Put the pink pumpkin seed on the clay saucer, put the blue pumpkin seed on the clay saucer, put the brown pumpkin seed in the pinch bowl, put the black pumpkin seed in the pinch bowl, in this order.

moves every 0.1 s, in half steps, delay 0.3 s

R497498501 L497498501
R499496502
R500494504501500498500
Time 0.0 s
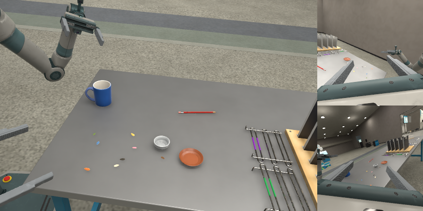C536 R434617359573509568558542431128e313655312 L433600495537509408416462462128e369669554

R504488509505498496500
R509480517508498491500e514506504
R514472523512496488500e521508503
R517464529515496486500e526508504
R523456532519496484500e533514508
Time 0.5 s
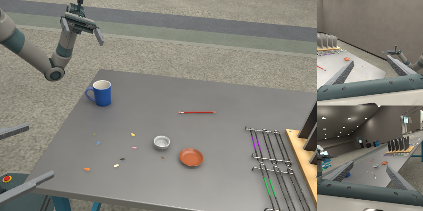C536 R435615361573506568560543432128e314656312 L433600495537509408416462462128e369669554

R527448537523496481500e540516510
R530440539527496479500e547516512
R535434540530496478500e553518513
R539432540532498477500e559518515
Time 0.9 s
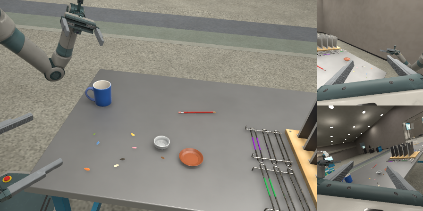C536 R439609366571493570565544438128e319658313 L433600495537509408416462463128e370669554

R545430539534500478500e564518518
R548430536537502481500e570518519
R554432535540504484500e576516520
R559436533541506487500e581514521
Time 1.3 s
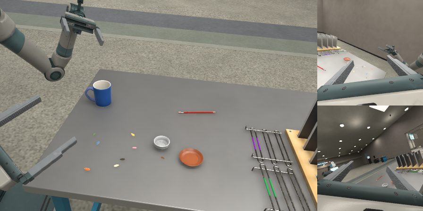C536 R446597372567471568572545448128e329661315 L433600495537509408416462462128e369669554

R565444535540506492500e587510522
R573452537539508498500e590504524
R579466543536510506500e595500525
R584478551532510512500e597494526
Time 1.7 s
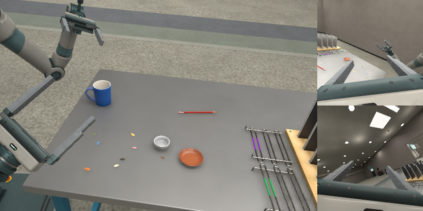C536 R455587377565452559575549456128e339663318 L433600495537509408416462462128e370669554

R588494560528510519500e599488525
R590508571521510524500e602480524
R592528584514510532500e603474523
R588546595504510535500e603468523
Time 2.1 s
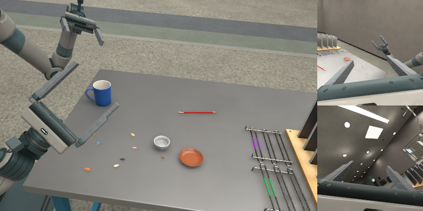C536 R471582386571443542571561465128e359663323 L433600495537509408416462462128e369669554

R582562603497510540500e601462521
R571578611486508543500e600456520
R560592613478506545500e596450518 L497498501
R547606612469506547500e595444517
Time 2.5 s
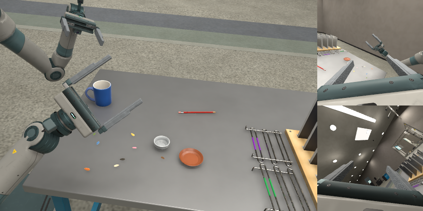C536 R487588401583455535556575465128e376659328 L433600495537509408416462462128e369669554

R533614604463506546500e590440517
R519620596454504545500e587436518
R507624581451502543500e581434516
R495622567447502541500e579432517
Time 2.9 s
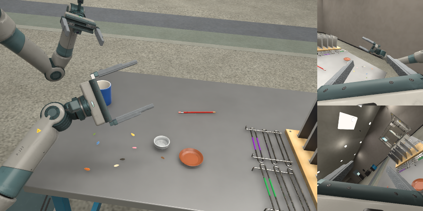C536 R497605420592483535533581451128e391652332 L433600495537509408416462462128e369668554

R484620549444502539500e572432516
R479612532442502535500e567432517
R473604514441500532500e561432516
R471594499443500529500e555434514
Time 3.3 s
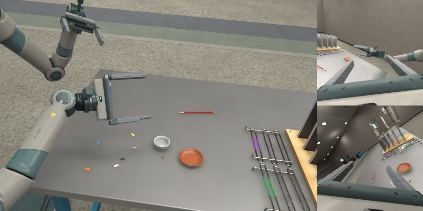C536 R497627433593516533514568428128e404641336 L433600495537509408416462463128e369669554

R470584484446502528500e549436516
R472572474448502525500e543440514
R473560467452502522500e537446513
R475550464456502518500e532452512
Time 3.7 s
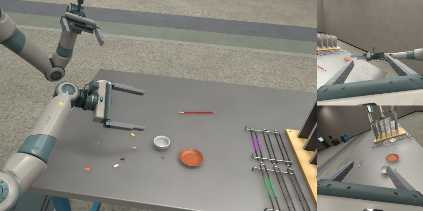C536 R493644434588541522503542409128e414631338 L433600495537509408416462463128e369669554

R478538463460502516500e528458512
R479530464467504513500e523462512
R483522466472504511500e518470509
R486516473479502508500e514476508
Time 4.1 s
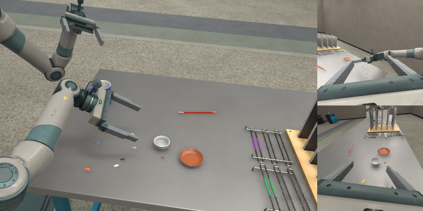C536 R489653428583555508499516401128e419622340 L433600495537509408416462463128e369669554

R491510480484502507500
R493504489491500504500
hold
hold
